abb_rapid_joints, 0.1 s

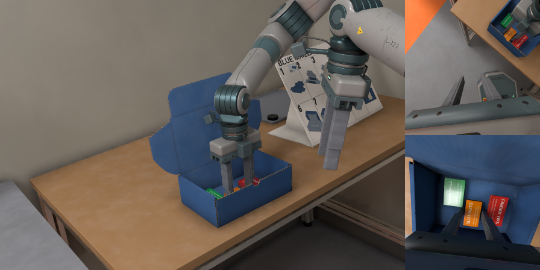R joints 52 2 -88 60 55 -72 113, 578 51 800, 0 0 -100, -77 -64 0, 54. L joints 18 53 -40 141 45 -102 62, 396 289 1013, 17 0 -98, 0 -100 0, 50. Torso joints 930. Base. Camera 532 1077 1402, 11 -92 -38, -99 -8 -10
T_ROB_R: MoveAbsJ [51.8,1.7,-88.2,59.9,55.5,-72.3,113.4], vmax, fine, tool0;
T_ROB_R: g_MoveTo 54.1;
T_ROB_L: MoveAbsJ [18.2,53.4,-40.1,140.5,45.3,-101.6,61.8], vmax, fine, tool0;
T_ROB_L: g_MoveTo 49.7;
Set_torso [930.1];
Set_base [0.0,0.0,0.0];

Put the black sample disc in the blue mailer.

T_ROB_R: MoveAbsJ [54.7,4.5,-86.6,69.0,56.4,-78.3,117.3], vmax, fine, tool0;
T_ROB_R: g_MoveTo 59.1;
Set_base [0.0,0.2,0.0];
